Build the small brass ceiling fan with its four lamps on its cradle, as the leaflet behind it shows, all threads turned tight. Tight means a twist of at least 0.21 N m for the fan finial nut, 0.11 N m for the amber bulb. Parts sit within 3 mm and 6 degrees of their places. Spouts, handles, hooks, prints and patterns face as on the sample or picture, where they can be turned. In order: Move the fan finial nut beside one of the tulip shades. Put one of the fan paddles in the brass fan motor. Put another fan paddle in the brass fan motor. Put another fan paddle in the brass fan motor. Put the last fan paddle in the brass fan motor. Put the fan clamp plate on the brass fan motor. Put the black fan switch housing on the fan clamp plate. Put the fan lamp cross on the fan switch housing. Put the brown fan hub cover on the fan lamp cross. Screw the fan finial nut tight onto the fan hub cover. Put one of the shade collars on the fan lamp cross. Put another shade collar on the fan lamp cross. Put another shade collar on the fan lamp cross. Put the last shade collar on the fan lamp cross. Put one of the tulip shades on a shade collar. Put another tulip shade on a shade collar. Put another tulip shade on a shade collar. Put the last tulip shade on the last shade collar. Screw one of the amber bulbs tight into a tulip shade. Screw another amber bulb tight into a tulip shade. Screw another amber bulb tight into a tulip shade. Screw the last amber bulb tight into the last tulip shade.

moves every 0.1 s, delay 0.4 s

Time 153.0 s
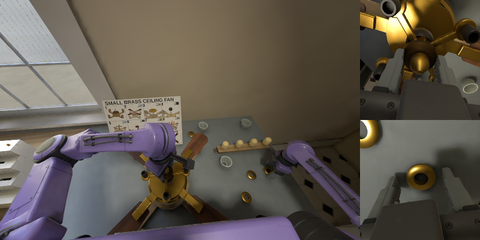C548 R621667309500600500539501592067e629602226 L488617290500600500551500586049e408588293

R500500500500500500460 L480485514499459500500
R499500500500500500490 L475492516500452500500e474480483
R499500500500500500490 L473495516500448500500
R500499500500500500490 L472496516500448500500
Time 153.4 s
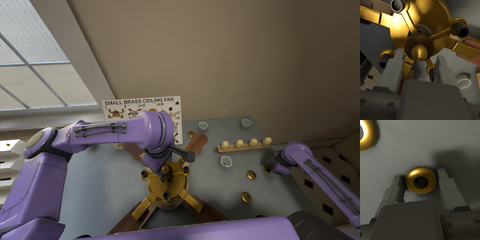C548 R621668309500600500540501592042e629602226 L487607291500600500545500589049e407579294

R499493500 L471496515500448500500
R495486500 L470496515500448500500e475484475
R482475501 L469496513500447500500e478486475
R467469502 L468496512500447500500e478488474
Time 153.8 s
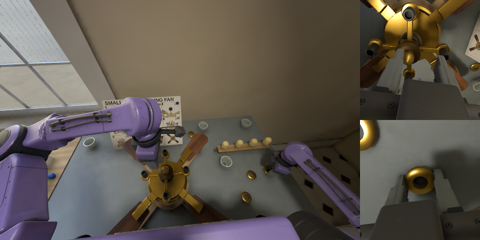C548 R621668309500600500540500592042e629602226 L480603295500600500500500600049e398570289

R450465507 L467496510500447501500e479487473
R440466514500500500500 L467496509500448501500e481489473
R434468521 L467496508500448500500
R432469525 L468495508500448500500
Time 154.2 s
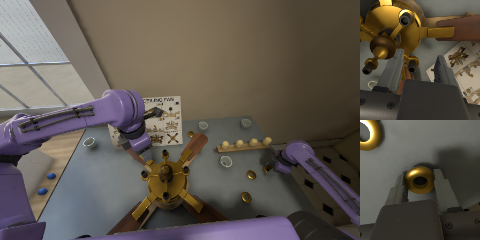C548 R619664309500600500540500592042e629601226 L468601301500600500434500575049e389564280

R430470525 L467495507500447500500
R429471521 L467496505499447501500
R428472515 L467496503499447500500e487499475
R426472509 L468496501500448500500
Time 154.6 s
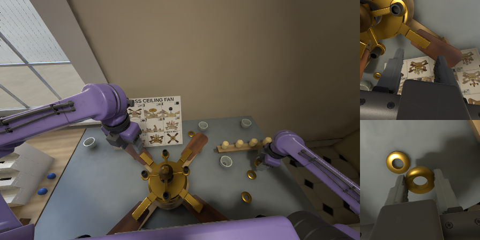C548 R600652313501600500540500592042e634593236 L457600305500600500402500520049e382560270

R425472503 L468496501500448500500
R425472498 L469496501500448501500
R426472492e455455546 L469495502500447501500
R427472486e451460540 L470495504500447501500
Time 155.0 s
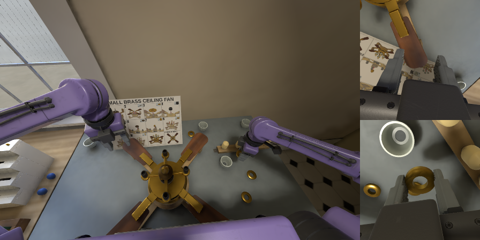C548 R575642320501600500540500592042e633571262 L445598306500600500410500456049e377558260

R428470480e451463532 L470496506500447500500
R430469477e448464526 L470496508500447500500
R430468479e444466522 L470496509500448500500
R430468483e442469518 L470496509500448501500
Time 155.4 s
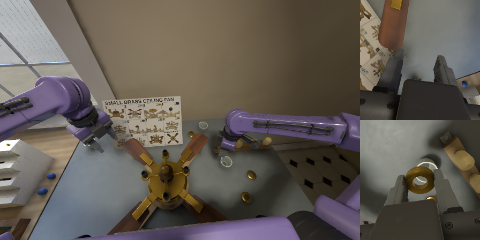C548 R549633319501600500540500592042e619552282 L434597307500600500455500411049e373559251

R428469490e438474516 L471496509500449500500
R427472495e436480514 L472496508500452500500
R429480500e436488513 L478497507500461500500
R434490501e441495512 L485498505500473500500
